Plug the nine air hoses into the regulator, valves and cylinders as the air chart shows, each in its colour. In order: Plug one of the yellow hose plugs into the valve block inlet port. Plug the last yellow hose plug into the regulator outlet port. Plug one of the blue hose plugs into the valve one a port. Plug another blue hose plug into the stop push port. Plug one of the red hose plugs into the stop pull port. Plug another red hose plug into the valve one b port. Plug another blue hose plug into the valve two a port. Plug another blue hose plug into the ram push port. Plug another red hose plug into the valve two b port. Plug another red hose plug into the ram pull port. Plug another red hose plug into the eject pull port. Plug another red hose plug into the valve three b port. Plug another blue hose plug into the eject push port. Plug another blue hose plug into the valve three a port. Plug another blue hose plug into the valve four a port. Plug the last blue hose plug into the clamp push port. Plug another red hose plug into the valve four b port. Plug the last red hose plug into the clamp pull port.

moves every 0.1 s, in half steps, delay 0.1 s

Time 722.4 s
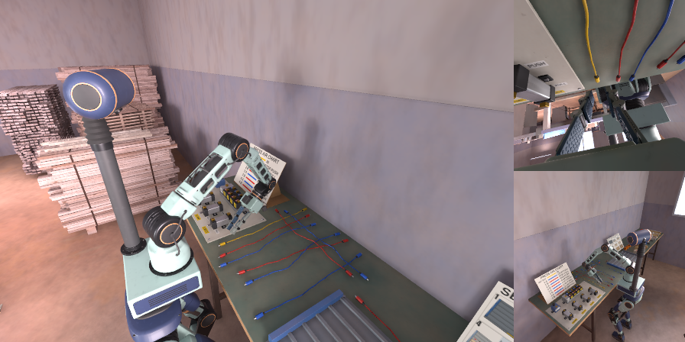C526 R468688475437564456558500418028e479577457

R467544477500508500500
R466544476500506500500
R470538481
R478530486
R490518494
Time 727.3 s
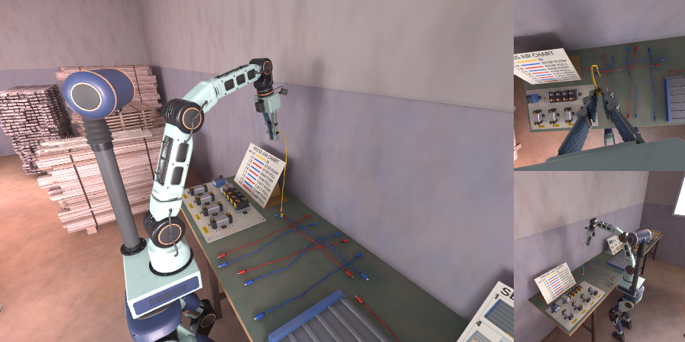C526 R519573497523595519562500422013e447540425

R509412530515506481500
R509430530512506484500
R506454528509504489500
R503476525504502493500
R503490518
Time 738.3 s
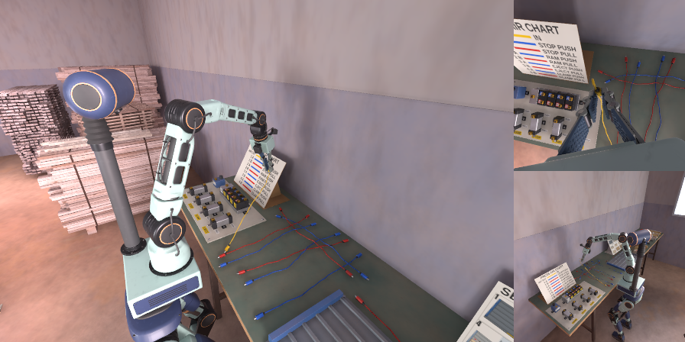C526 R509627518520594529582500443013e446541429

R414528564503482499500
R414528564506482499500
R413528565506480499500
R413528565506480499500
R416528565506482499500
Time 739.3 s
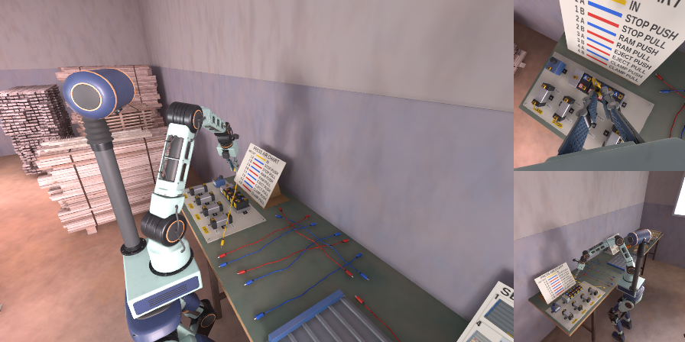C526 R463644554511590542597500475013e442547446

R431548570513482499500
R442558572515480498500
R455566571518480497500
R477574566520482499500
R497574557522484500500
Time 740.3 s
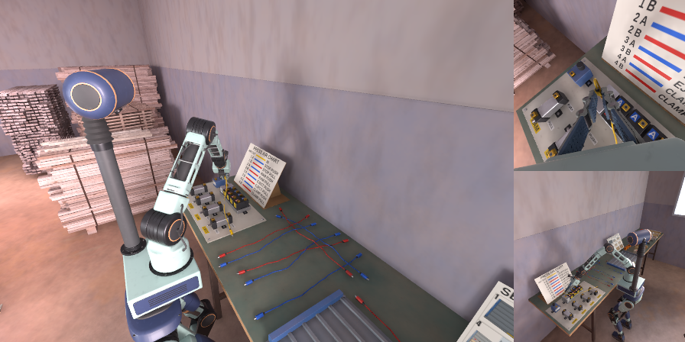C526 R450671580499577564600500500013e449564466

R503502499
hold
hold
hold
R503512499498500499500
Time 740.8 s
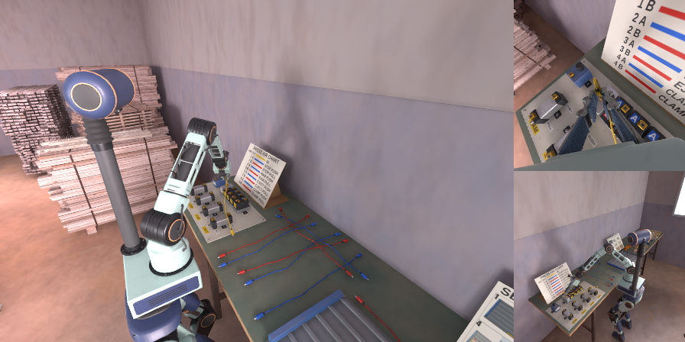C526 R450672581500577564600501500013e449564466

R504524498497500498500
R504528498
R503524499
R500518500
R500514500
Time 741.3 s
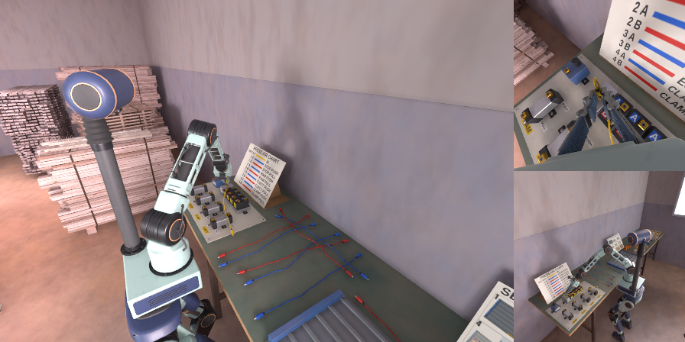C526 R451678580500577563600500500013e449567469

R501514498
R501514498
R501512498
hold
R501508498498500499500
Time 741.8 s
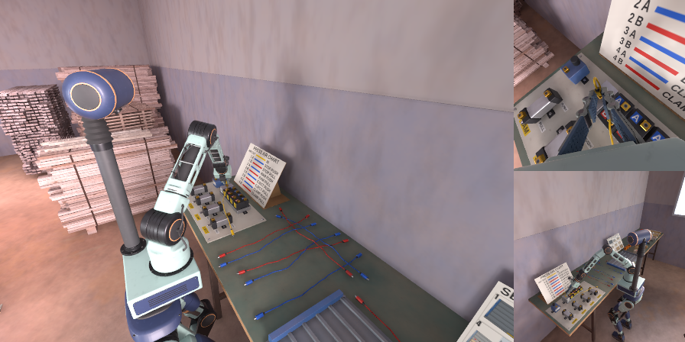C526 R451679580500577564600500500013e448567470

hold
R501510498
R502514497
R502520497
R502526497
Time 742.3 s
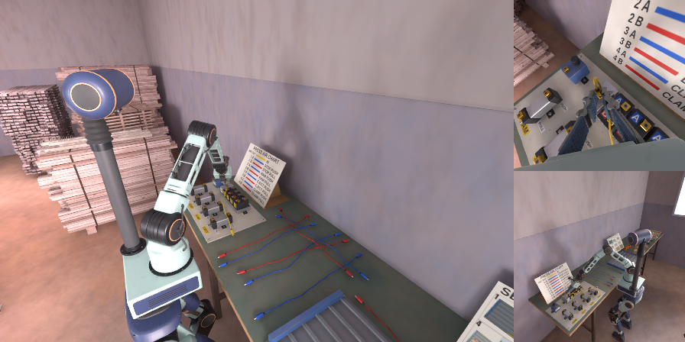C526 R451680580500576565600499500013e448568470

R502530497
R500532496
R500534496
hold
hold
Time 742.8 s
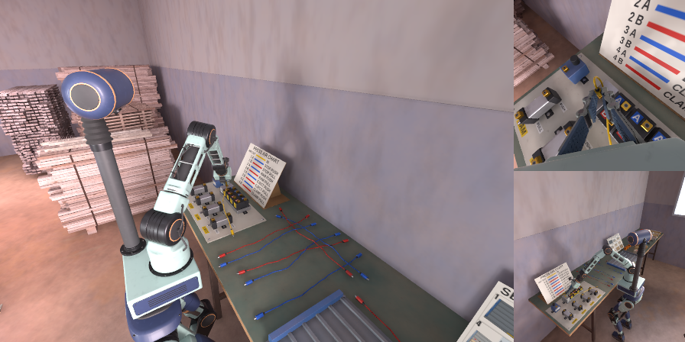C526 R451681580500575566600499500013e448568471

hold
hold
hold
R502514497
R501504498
R500498500
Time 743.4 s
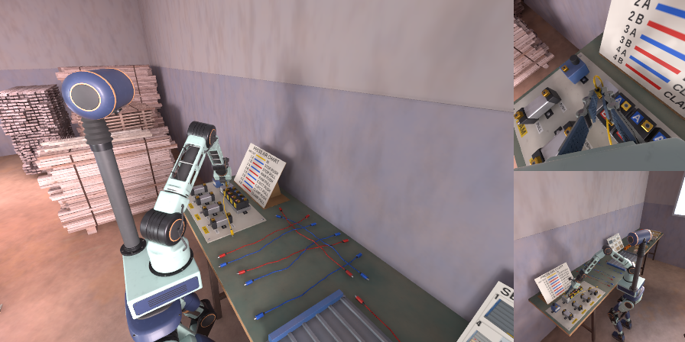C526 R451681580500576565600499500013e448568470

R500494500
hold
hold
R500496500500500500510
R500498500501500498508
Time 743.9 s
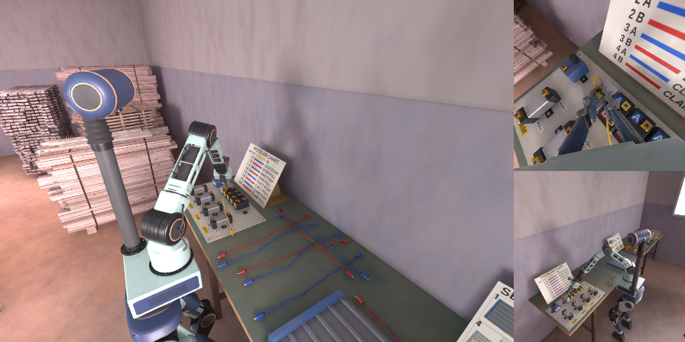C526 R451681580500578563600499500013e448568470

R501502498
R500500496
R500482481
R500460467497500501500
R500450462486498500500
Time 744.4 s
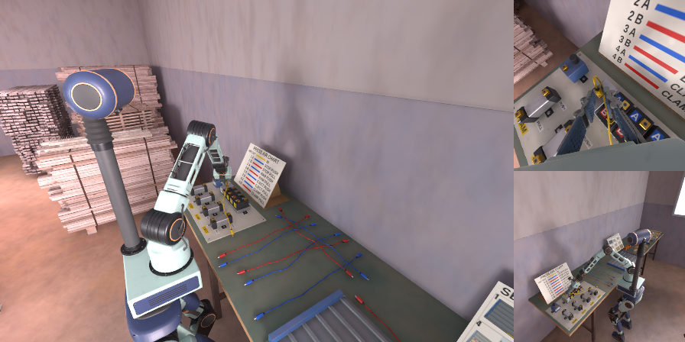C526 R451678578501577563600499500021e447564467

R500452462471494501500
R499460461465492499500
R499468454462492500507
R497476446462492500500
R499488438463492498500
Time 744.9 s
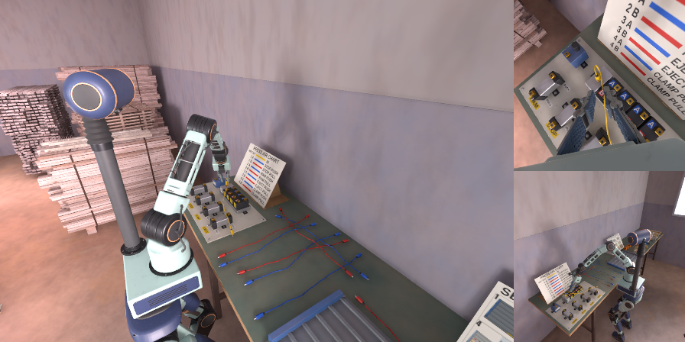C526 R451667566499591540600499506027e451560461

R499502431463490498500
R499512423463490498500
R504518419464492496500
R505518418463492495500
R510516418463490495500
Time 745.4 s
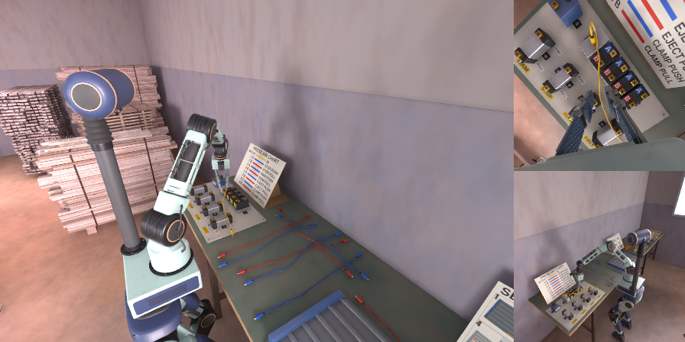C526 R451668546500600509599499514028e450560461

R516516420463490495500
R520516420462490492500
R523516420462490492500e506518516
R524518422464490493500
R525520424465492492500
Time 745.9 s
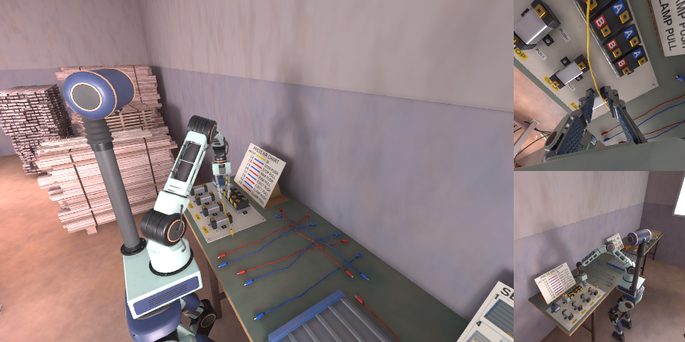C526 R456672525506597477597500523028e451563464

R526526426464490489500
R525530428464490489500
R527536432464490489500
R524540437464490489500
R515538450467490488500
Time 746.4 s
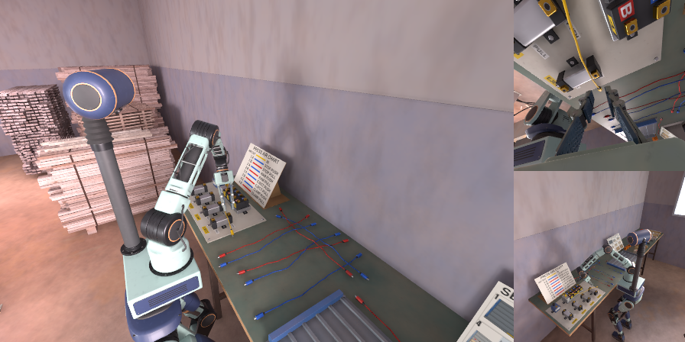C526 R463680505518584448595500532028e450571472

R508536462467490488500
R501530477470492488500
R496524488476494489500
R494514494485496493500
R498508496492498497500
